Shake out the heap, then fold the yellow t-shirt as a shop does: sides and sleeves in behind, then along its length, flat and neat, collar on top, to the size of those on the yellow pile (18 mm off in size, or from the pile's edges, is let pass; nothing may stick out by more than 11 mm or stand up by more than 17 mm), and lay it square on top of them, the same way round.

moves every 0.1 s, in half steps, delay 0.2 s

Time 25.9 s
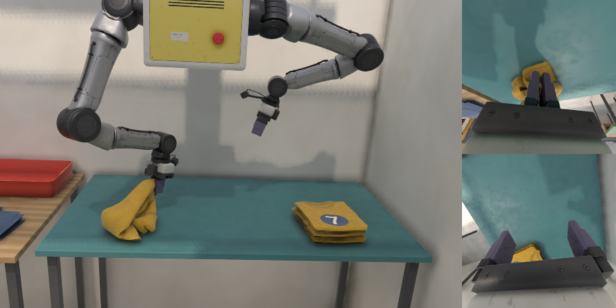C517 R530593635466594504512500599094e620515624 L440641605491599488583501445005e390574553

L490430534509494495500
L491434543507492496500
L493438554507490496500
L495442557507490496500
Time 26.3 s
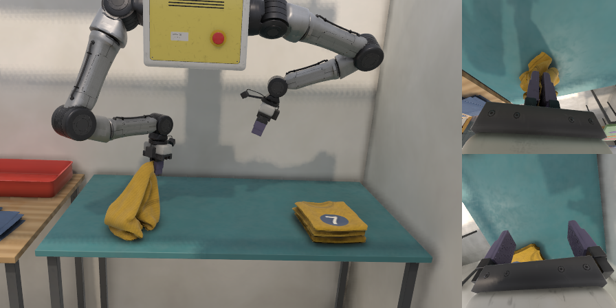C517 R530593635466594504512500599094e620515624 L438626613495600493586501449005e388574554

L495442557508488498500
L494442555508488498500
L494442555508488498500
L492442556507488496500
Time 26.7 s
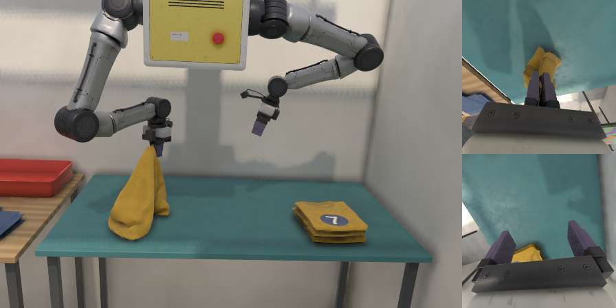C517 R530593635466594504512500599094e620515624 L437614625498600499590501456005e390577560

L495442557507488496500
L493442558506488499500
L495442557506488499500e510516562
L495440557508488498500e448500602
